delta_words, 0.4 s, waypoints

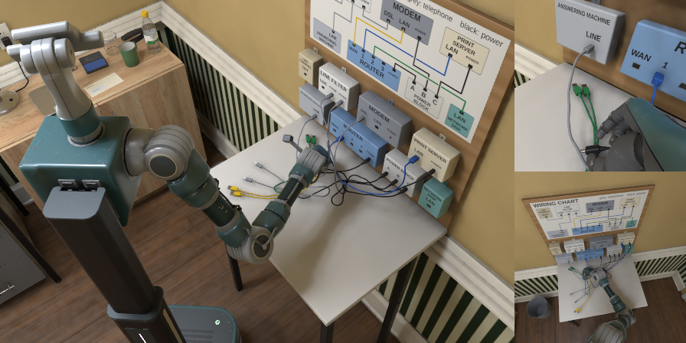R 80 1215 1054, -30 91 28, 68 0 74, 11, tips 15 28 124, 15 66 126, 6 43 74, -10 40 66, -21 39 59. Base. Camera 1248, -6 76 65, 100 8 0

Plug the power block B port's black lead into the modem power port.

R left 1 down 12 away 1 tipaway 0 open 1t500500500i500499500m500500500r500500499l500500500 B500500500
